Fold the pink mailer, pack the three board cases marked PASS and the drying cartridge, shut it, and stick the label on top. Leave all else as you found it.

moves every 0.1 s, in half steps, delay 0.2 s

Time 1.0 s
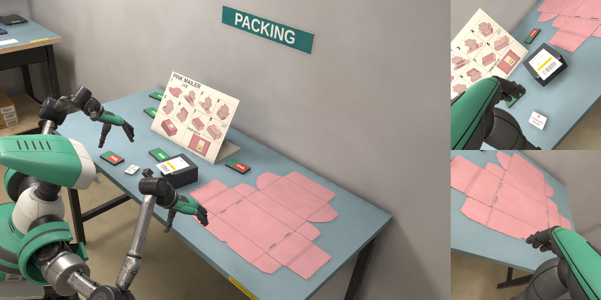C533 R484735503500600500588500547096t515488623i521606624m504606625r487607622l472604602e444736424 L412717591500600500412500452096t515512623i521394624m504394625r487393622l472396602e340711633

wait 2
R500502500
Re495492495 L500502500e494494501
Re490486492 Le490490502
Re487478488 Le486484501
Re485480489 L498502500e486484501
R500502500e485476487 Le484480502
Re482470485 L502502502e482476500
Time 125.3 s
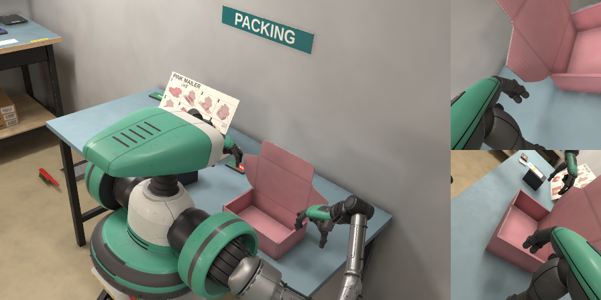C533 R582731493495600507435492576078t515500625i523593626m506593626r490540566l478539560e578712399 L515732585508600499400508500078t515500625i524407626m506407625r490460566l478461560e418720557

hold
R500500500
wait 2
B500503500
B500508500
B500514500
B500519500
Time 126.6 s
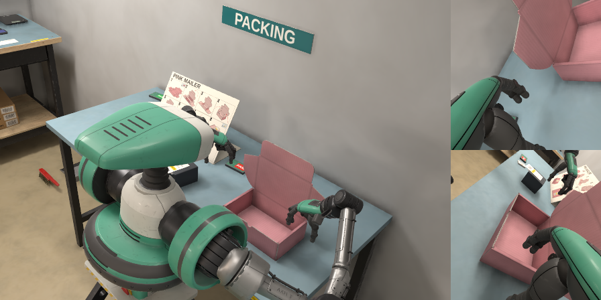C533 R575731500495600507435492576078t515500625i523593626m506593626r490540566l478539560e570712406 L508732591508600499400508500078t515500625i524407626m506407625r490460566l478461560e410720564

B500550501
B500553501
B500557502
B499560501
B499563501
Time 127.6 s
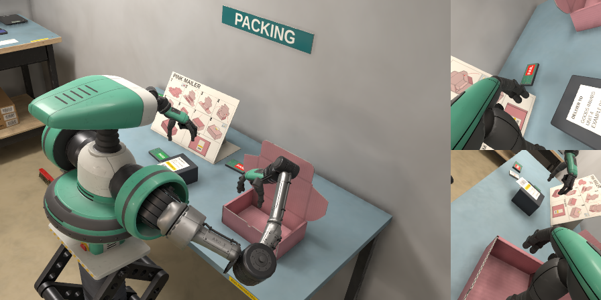C533 R535731539495600507435492575078t515500625i523593626m506593626r490540566l478539560e531712445 L467732630508600499400508499078t515500625i524407626m506407625r490460566l478461560e370720602

B499570501
L500500500 B499570502
B499569502
B500567502
B499565501
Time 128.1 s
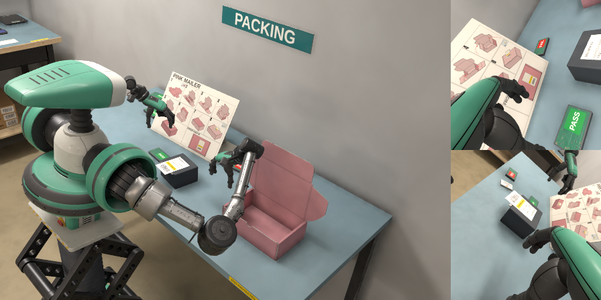C533 R510731564495600506434492575078t515500625i523593626m506593626r490540566l478539560e507712470 L442732655508600499400508499078t515500625i524407626m506407625r490460566l478461560e344720626

B499562501
B499559501
B500556501
B500553501
B499549501
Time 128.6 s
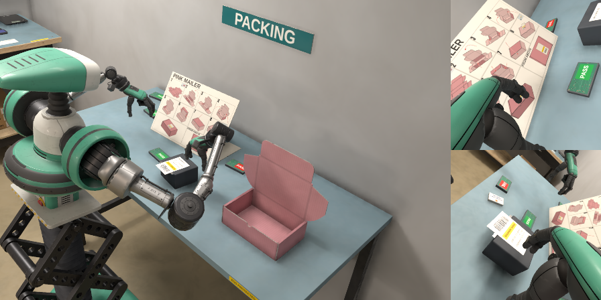C533 R486731587495600506434492575078t515500625i523593626m506593626r490540566l478539560e484712492 L417732677509600499400508498078t515500625i524407626m506407625r490460566l478461560e321720648

B499545501
B500540501
B500535501
B500529501
B500524500
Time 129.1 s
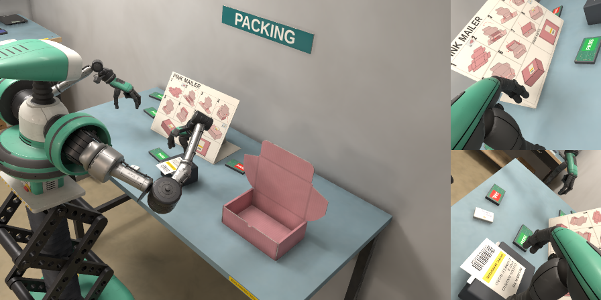C533 R468731604495600506434492575078t515500625i523593626m506593626r490540566l478539560e466712509 L399732694509600499400509498078t515500625i524407626m506407625r490460566l478461560e303720664

B500518500
B500513500
B500507501
hold
hold
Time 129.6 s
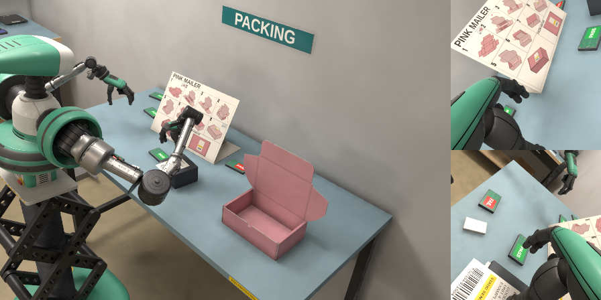C533 R460731612495600506434492574078t515500625i523593626m506593626r490540566l478539560e458712517 L391732702509600499400509498078t515500625i524407626m506407625r490460566l478461560e295720672

hold
hold
hold
hold
hold
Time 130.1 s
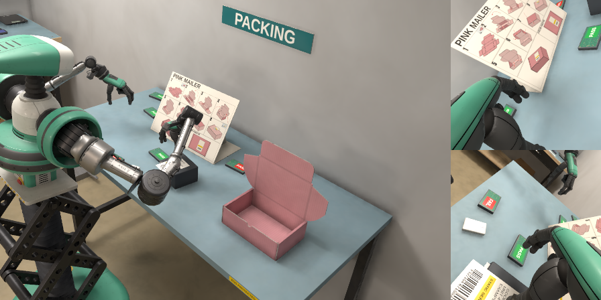C533 R460731612495600506434492574078t515500625i523593626m506593626r490540566l478539560e458712518 L391732702508600500400508498078t515500625i524407626m506407625r490460566l478461560e294720672

hold
L525504529500486502500t500499500i500501500m500501500
L550510559498472502500t500498500m500502500r500500499l501500500
L566512577498464502500t500491501i499504501m500505500r500500497l501500498
L569512579501464504500t500501500i500499500m500501500r500500499l501500500
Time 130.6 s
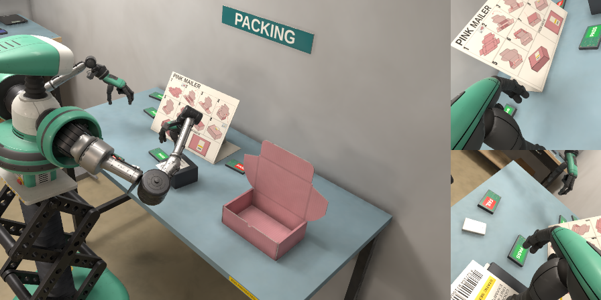C533 R460731612495600506434492574078t515500625i523593626m506593626r490540566l478539560e458712518 L392732704508600500400508495078t515500625i524407626m506407625r490460566l478461560e295720673

L568510577501462504500t500494500i500503500m500503500r500500499l500500499
L566510576500462502500t500503499i500498499m500497500r500500501l500500501
L564512578500462502500t500499500i500499500m500500499
L567512579503462503500t500504500i500498500m500497500r500500501
L566512577503462503500t500503500
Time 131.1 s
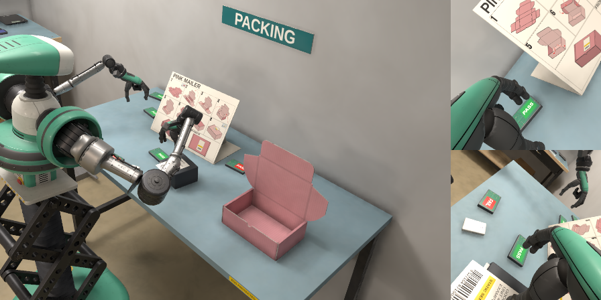C533 R460731612495600506434492574078t515500625i523593626m506593626r490540566l478539560e458712518 L408735723505600500407505465070t515495625i524409626m506410625r490460565l479461559e316718677

L563510572502466502500
L541506548502478502500
hold
L501500504502496500500
hold
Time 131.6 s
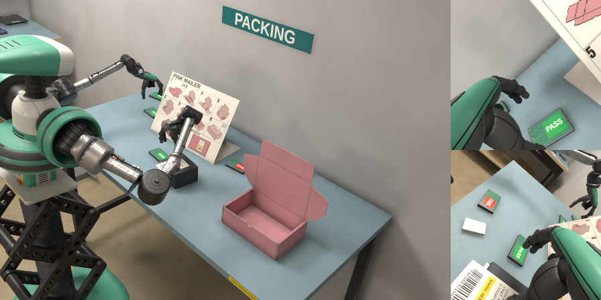C533 R460731612495600506434492574078t515500625i523593626m506593626r490540566l478539560e458712518 L423738740502600501420502440076t515499625i524407626m506408625r490460566l479461559e337709676

hold
L497538507500498500500
L496578511500496500500
L494600511500496500500
L498590509
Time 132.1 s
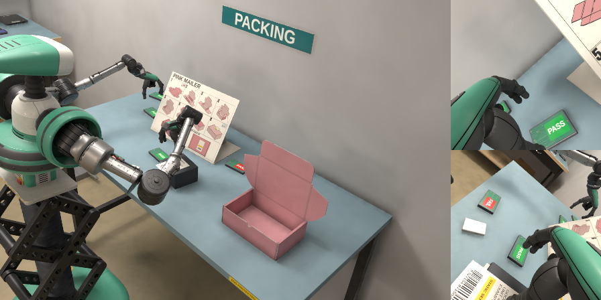C533 R460731612495600506434492574078t515500625i523593626m506593626r490540566l478539560e458712518 L423740741502600502421503439076t515499625i524407626m506408625r490460566l479461559e337710676

L499572504500498500500
L500554502
L500536500
L500526498
L500514500
